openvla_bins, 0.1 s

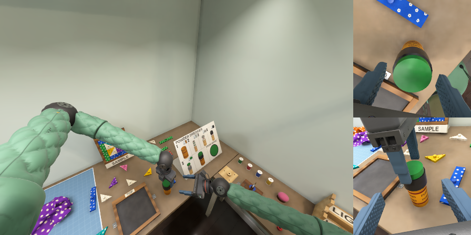R 39 386 683, -90 15 40, 27 -53 80, 80. L -62 391 719, 0 83 55, 83 31 -47, 69. Base. Camera 1645, 0 -83 -55

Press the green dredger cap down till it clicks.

128 128 128 128 128 128 185 128 128 128 128 128 128 161 128 128 128
